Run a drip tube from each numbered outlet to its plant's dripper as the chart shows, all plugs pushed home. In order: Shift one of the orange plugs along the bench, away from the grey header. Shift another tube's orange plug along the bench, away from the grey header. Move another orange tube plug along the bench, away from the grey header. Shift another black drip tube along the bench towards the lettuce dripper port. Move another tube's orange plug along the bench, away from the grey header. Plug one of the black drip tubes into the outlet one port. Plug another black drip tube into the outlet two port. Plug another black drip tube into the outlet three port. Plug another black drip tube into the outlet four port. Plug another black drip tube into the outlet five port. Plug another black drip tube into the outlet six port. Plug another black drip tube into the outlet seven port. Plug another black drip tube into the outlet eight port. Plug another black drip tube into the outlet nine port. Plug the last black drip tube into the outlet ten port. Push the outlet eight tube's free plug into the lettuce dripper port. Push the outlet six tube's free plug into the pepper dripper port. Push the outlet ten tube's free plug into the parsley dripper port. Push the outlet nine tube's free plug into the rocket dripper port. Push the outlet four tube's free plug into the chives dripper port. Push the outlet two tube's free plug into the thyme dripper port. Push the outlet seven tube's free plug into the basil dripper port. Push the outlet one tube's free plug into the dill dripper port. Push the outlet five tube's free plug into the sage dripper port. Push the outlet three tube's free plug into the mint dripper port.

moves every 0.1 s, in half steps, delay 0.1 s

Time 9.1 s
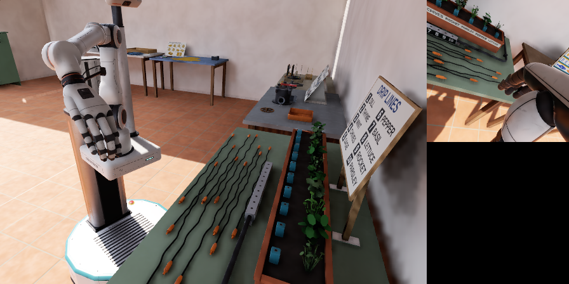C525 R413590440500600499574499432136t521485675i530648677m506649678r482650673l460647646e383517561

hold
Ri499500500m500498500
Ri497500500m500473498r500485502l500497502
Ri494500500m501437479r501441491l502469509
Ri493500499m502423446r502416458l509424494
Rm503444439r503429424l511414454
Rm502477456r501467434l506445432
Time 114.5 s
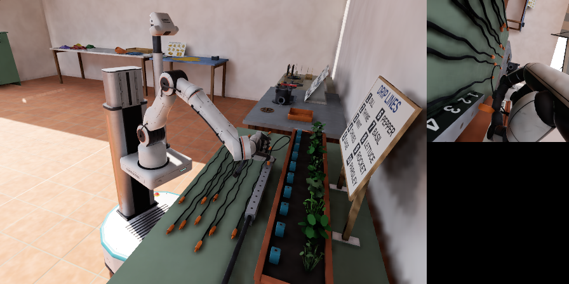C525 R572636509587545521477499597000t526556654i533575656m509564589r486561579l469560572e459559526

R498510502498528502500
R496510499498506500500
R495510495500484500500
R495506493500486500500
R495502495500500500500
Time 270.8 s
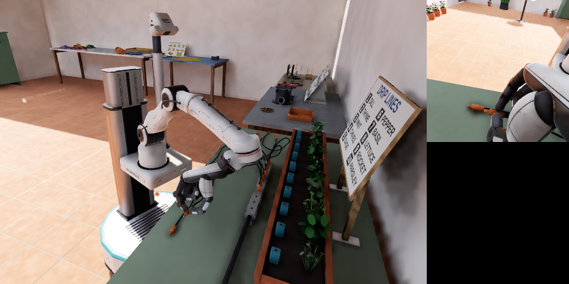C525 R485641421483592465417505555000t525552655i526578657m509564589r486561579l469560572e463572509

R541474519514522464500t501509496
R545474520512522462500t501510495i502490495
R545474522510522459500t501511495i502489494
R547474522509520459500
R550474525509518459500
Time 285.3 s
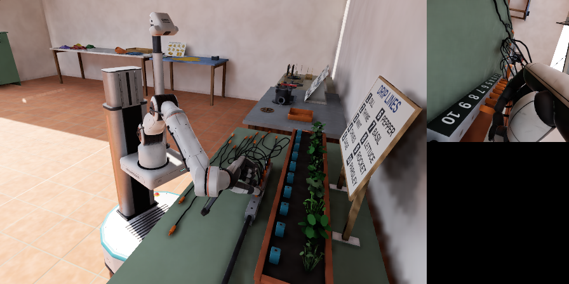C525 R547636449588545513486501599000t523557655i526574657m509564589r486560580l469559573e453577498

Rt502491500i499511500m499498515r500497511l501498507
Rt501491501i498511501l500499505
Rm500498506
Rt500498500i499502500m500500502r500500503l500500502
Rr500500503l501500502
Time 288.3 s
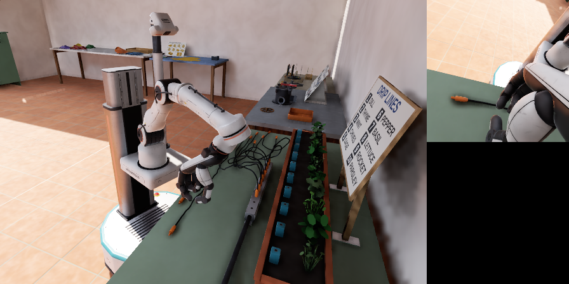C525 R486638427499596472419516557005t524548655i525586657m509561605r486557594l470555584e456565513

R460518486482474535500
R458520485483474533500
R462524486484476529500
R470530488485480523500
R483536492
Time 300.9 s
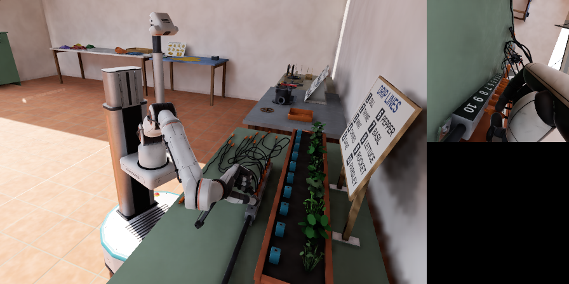C525 R543639440590541513485501599000t526553655i526579657m509564589r486561579l469559572e452584492

R500506500t502507497i501495498
Rt502508496i501493497
Rt502509495i502492496
Rt502510495i502491496
Rt502511494i502490495
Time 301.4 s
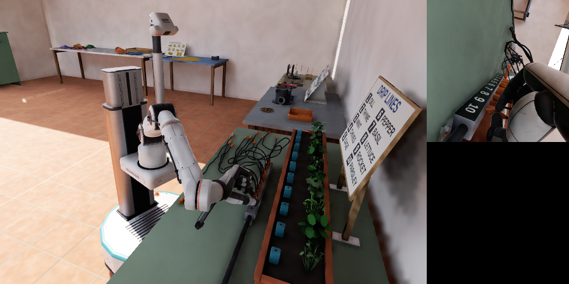C525 R543639440590541513485501599000t525553654i526579657m509564589r486561579l469559572e452584491

Rt502512494
R498502502
R498498502
R500492502
R500490502t502510495i501491495
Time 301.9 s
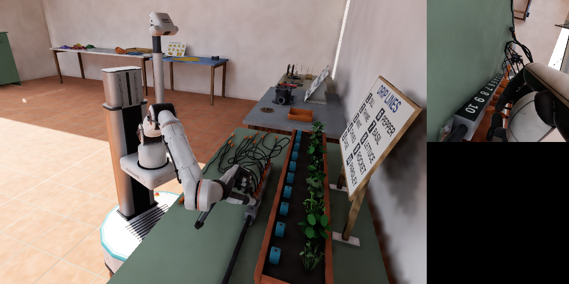C525 R542639440590541513485501599000t525553654i526579657m509564589r486561579l469559572e452584492

R500490502t502506497i501494497
R498492502t502505497i501495498
hold
hold
Rt501506497
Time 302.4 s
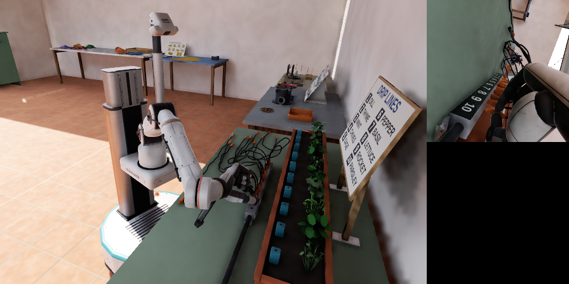C525 R542637440590541513485501599000t526552654i526579657m509564589r486561579l469559572e452584492

R500498502502500498500
R500500500510500490500
R498504498518502483500
R496508497515502487500t501507497
R496504499t501506497
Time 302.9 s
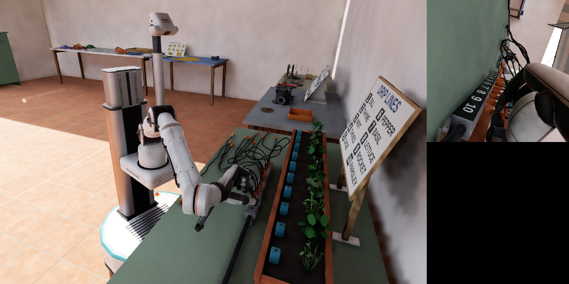C525 R543638440593535515485495599000t526552654i526579657m509564589r486561579l469559572e451587490

R498504502t499505498i501494497
R500506502
R500506502
R500506502
Rt501507497i502493496
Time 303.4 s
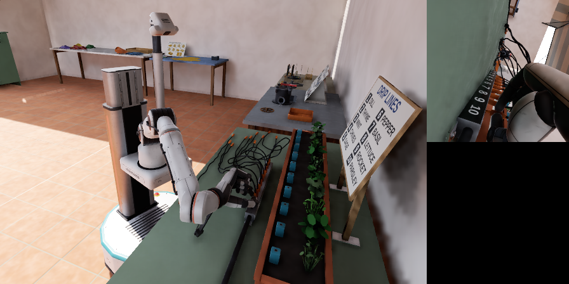C525 R542639440594531516486492599000t524552655i526578657m509564589r486561579l469559572e451588489

Rt501508497i501492496
Rt502509496i502491495
Rt502510495i502490494
Rt502511495i502488494
Rt502512495
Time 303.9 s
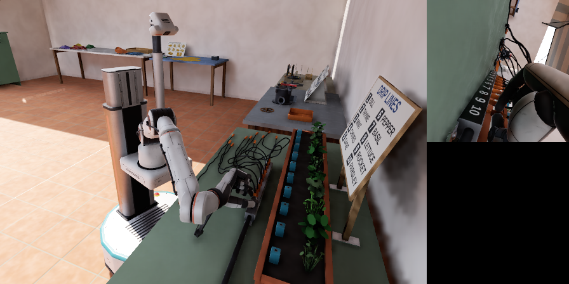C525 R542639440594531516486492599000t524553655i526579657m509564589r486561579l469559572e451589489

R500496502
R500492502
R500488502t502510495i502489494
R500490502t502507497i502492496
R498492502t502506497i502493496
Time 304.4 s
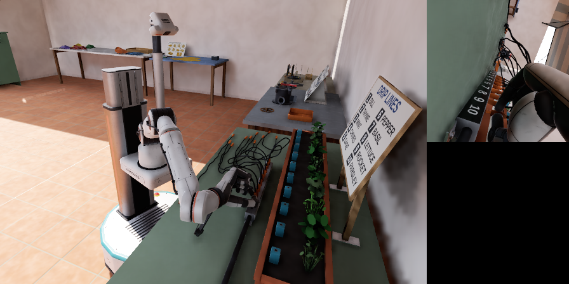C525 R542638440593532516486492599000t523553655i526578658m509564589r486561579l469559572e451588489

hold
hold
hold
R502498502498498508500
R502498502496498518500
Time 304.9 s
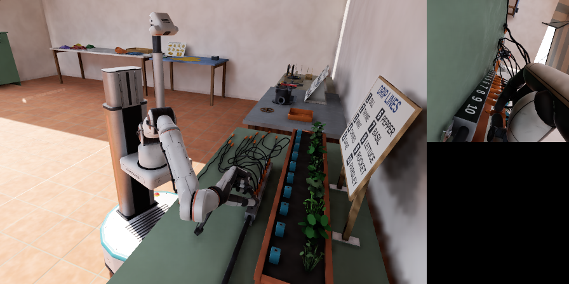C525 R542638440593532516486493599000t524553655i527578657m509564589r486561579l469559572e451588489

R502500502t501507497
R500502502t501506497
R498506502t501507497
R498506502500500500500t501506497i500494497
R500506502
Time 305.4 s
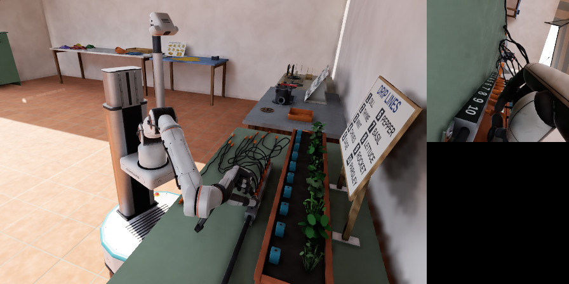C525 R542639440591539516485493599000t524553655i527578657m509564589r486561579l469559572e452588489

R500506502t502507497i501493497
Rt502508497i502492496
Rt502509496i502491495
Rt502510495i501490494
Rt503511495i502489494
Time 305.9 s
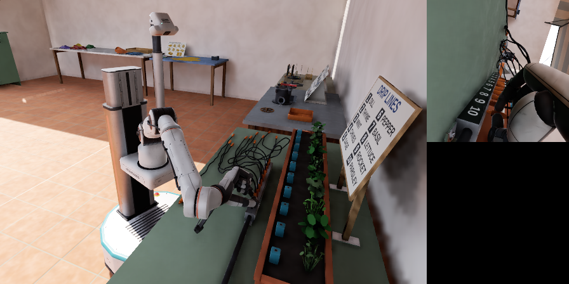C525 R542640440591539516485493599000t523553655i527578658m509564589r486561579l469559572e452588489

Rt503513494i503488493
hold
R500498502
R500494502i501487493
R500490502
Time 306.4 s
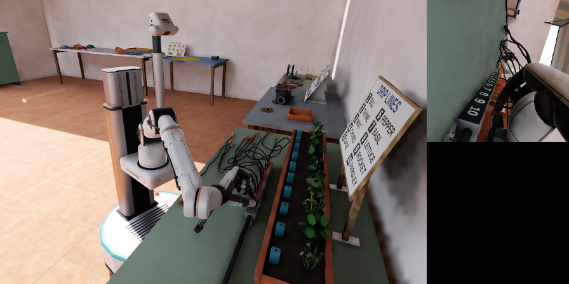C525 R542640440590539516485493599000t523553655i528578658m509564589r486561579l469559572e452588489

R500488502t502509496i500491495
Rt502506497i500493496
R500496502
hold
hold
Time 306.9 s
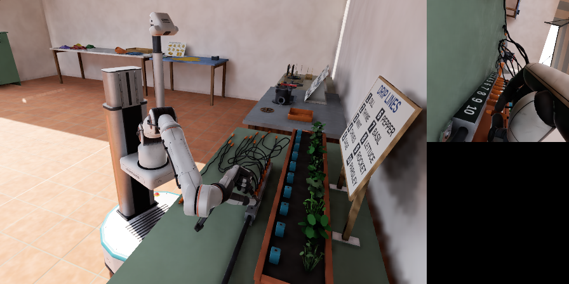C525 R542638440590539516485493599000t523553655i526578658m509564589r486561579l469559572e452588489

R499500504500500498500
hold
R499502504502500498500
R500504502
R500508502
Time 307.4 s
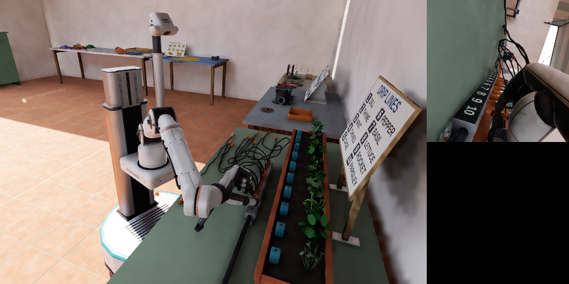C525 R543638441591538517485492599000t523552655i526578658m509564589r486561579l469559572e452588489

R500506502
R500504502
R498504502
Rt502508497i501492496
R500504502t502509496i502491495
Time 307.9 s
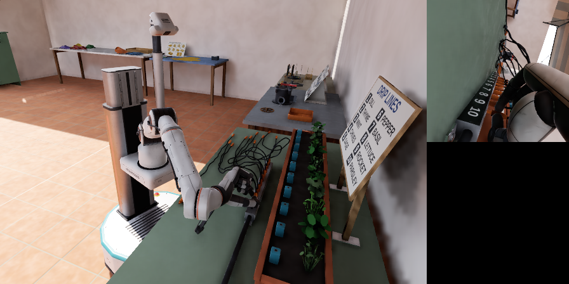C525 R543640441591538517485492599000t523552655i526578657m509564589r486561579l469559572e452588489

R500504502t502510496i502490495
Rt502511495i502489494
Rt502512494i502488493
R500502502t503513494
R500498502
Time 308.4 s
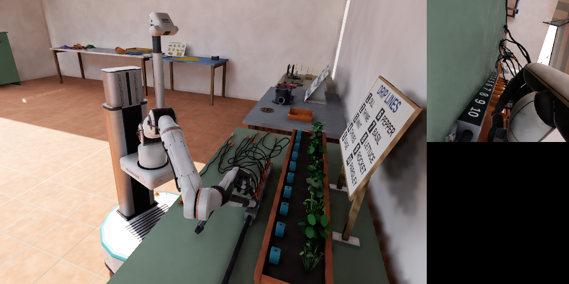C525 R543640441591538517485492599000t523553655i526578658m509564589r486561579l469559572e452588489

R500492502
R500490502t503512495
R498488502t502508496i502492495
Rt502506497i502493496
hold
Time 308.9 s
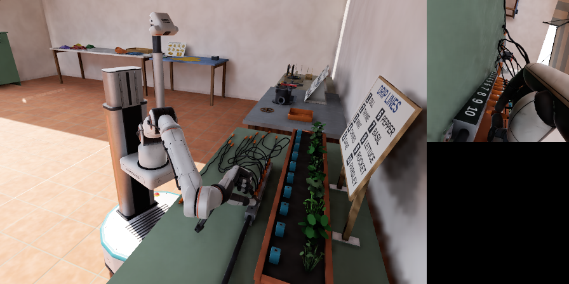C525 R543638441591538517485492599000t523553655i526578658m509564589r486561579l469559572e452588489

hold
hold
R500498500498500502500
R498498500495500505500
R498498502494500507500
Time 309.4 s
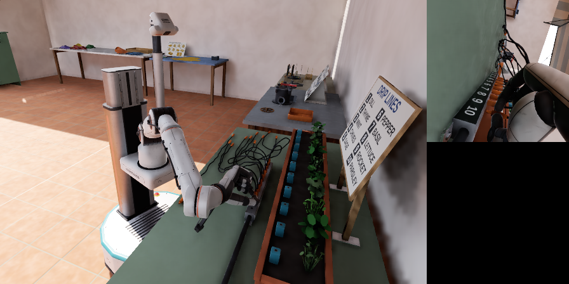C525 R542639440590540516485493599000t524552655i527578658m509564589r486561579l469559572e452587490

R498498502494500507500
R498498500494498507500
R498496500494498507500
R498498500494500507500
R498498502494500507500
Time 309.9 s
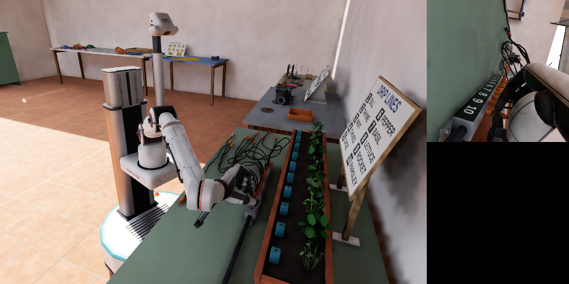C525 R542639440588546515485497599000t524552655i527578658m509564589r486561579l469559572e453586490

R498498502494500507500
R498498500492500507500
R498498500494500507500
R498496502494500507500
R498498502
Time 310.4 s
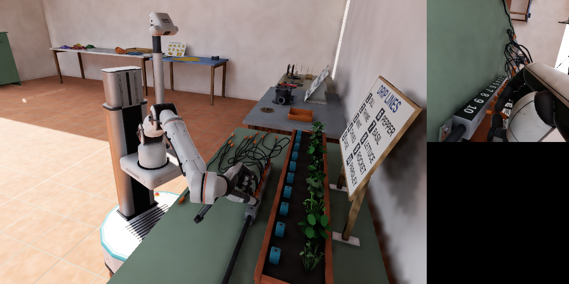C525 R542639440584553512485502599000t524552655i527578658m509564589r486561579l469559572e453584492

hold
hold
hold
hold
hold
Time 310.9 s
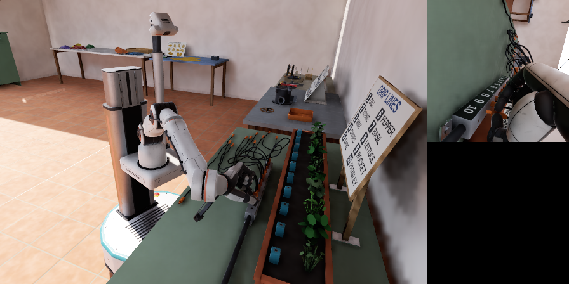C525 R541639440584553512485502599000t524552655i527578658m509564589r486561579l469559572e453584492

hold
hold
hold
hold
hold
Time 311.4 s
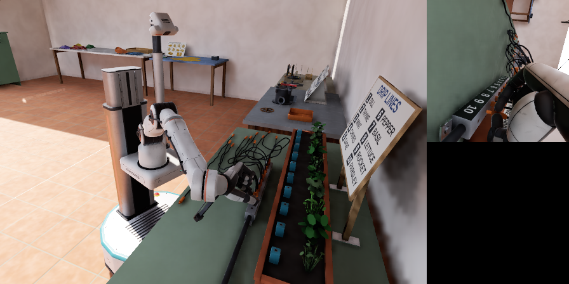C525 R541639440584553512485502599000t524552655i527578658m509564589r486561579l469559572e453584492

hold
hold
R500500502
R500504502
R498504502
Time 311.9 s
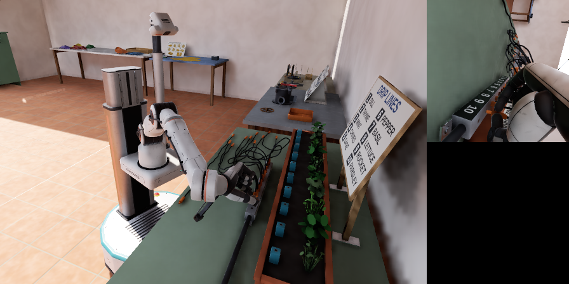C525 R541639440584553512485502599000t524552655i527578658m509564589r486561579l469559572e453584492

R498502502
hold
hold
R500496502t501508497
R500492502t502509496i501491495
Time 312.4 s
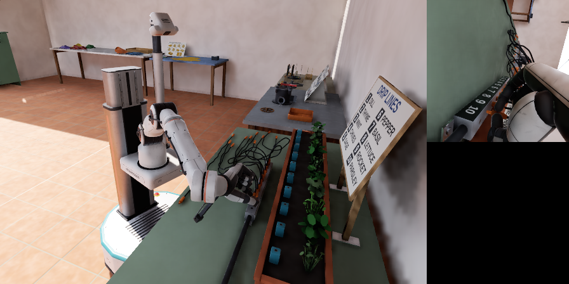C525 R541640440584553512485502599000t524552655i527578658m509564589r486561579l469559572e453584492

R500492502503500496500t501508497i500492496
R500496502505500495500t501506497i500493496
R500500502505500495500t501507497i501493496
R502498502505500495500
R500498502506500493500
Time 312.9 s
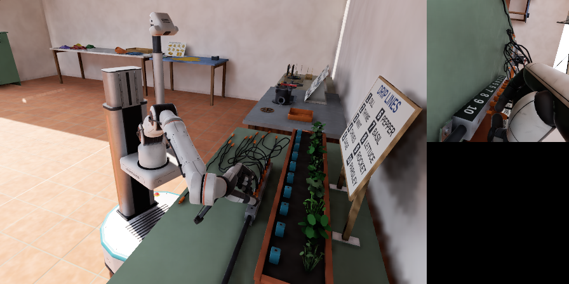C525 R542639440585550513485499599000t523552655i526578658m509564589r486561579l469559572e453585492

R500498502506500493500
R502498502505502495500
R502498502505502495500
R499498504505500495500
R499498504505500495500
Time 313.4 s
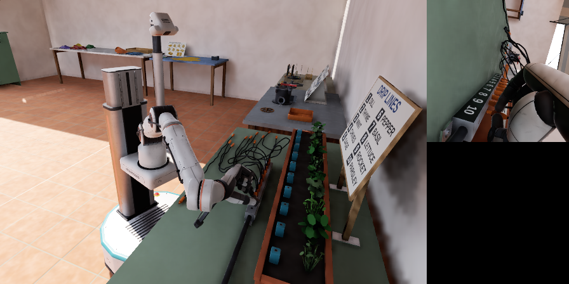C525 R542639440588545515486495599000t523552655i526578658m509564589r486561579l469559572e453586490

hold
R500500502
hold
hold
hold
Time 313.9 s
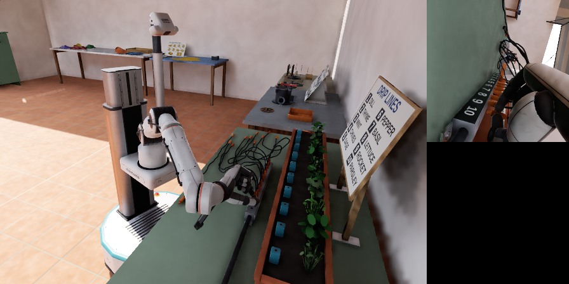C525 R542639440589543516485493599000t523552655i526578658m509564589r486561579l469559572e452587490

hold
R500500500
R500502500
R500504502
R500504502
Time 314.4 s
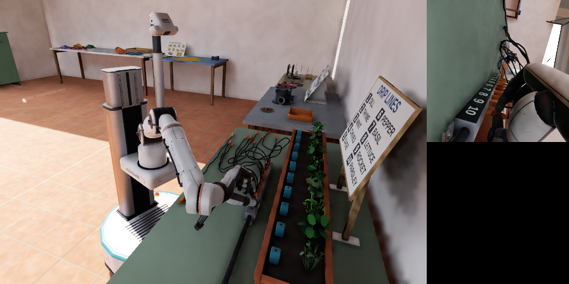C525 R542639440589543516485493599000t523552655i526578658m509564589r486561579l469559572e453588490

R500504502
R498504502
Ri502492496
Rt502509496i502491495
Rt502510496i502490495
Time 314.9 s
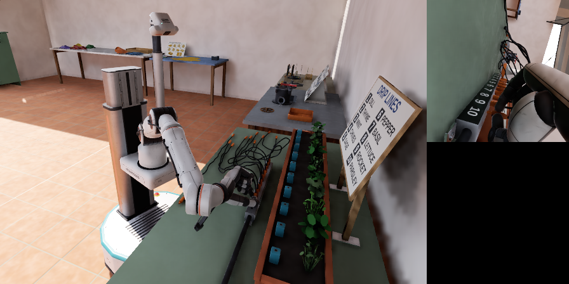C525 R542640440589543516486493599000t523553655i526578658m509564589r486561579l469559572e453588490

Rt503511495i502489494
Rt503512494i502488493
R500502502i502487493
R500498502
R500494502
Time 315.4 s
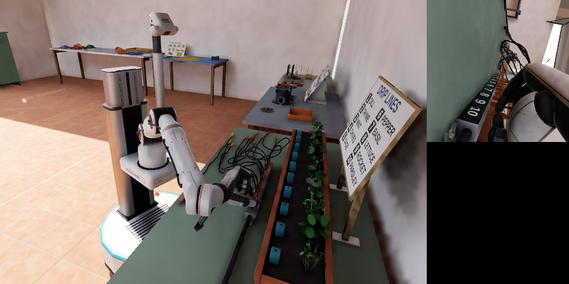C525 R542640440589543516486493599000t523553655i526578658m509564589r486561579l469559572e453588490

R498494500i502488493
R496496499t502508496i502492495
R496502499t502506497i501494496
R498504502
R498504502
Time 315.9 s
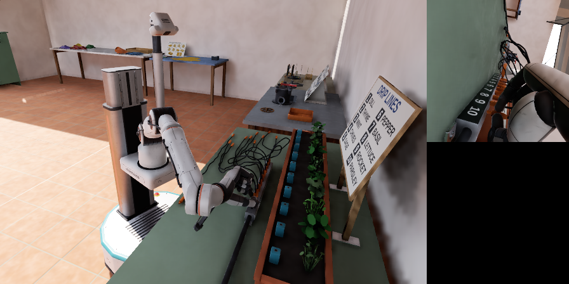C525 R542640440589543516485493599000t523552655i526578657m509564589r486561579l469559572e452588489

hold
R500502502
Rt502508497i502492496
Rt502509496i502491495
Rt502511496i502490495
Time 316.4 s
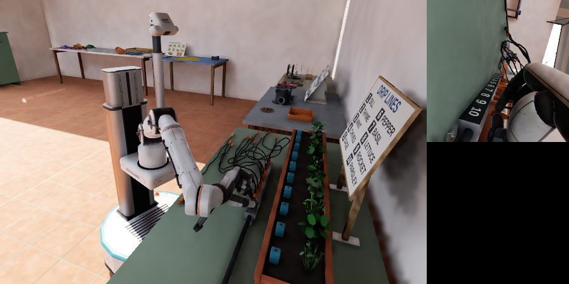C525 R542641440589543516485493599000t523553655i526578657m509564589r486561579l469559572e452588489

Rt502512495i502489494
Ri502488494
R500504502500508500500t503515492i503485491
R499508504500522500500t503516492i503484491
R497510504500518500500
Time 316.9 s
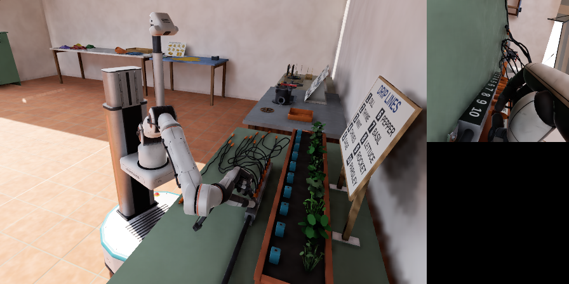C525 R542641440589543512490493599000t523553655i527579658m509564589r486561579l469559572e452587490

R496512499500494500500i501483490
R497514493500476500500
R498516491500470500500
R499516496500484500500
R502516500500510500500
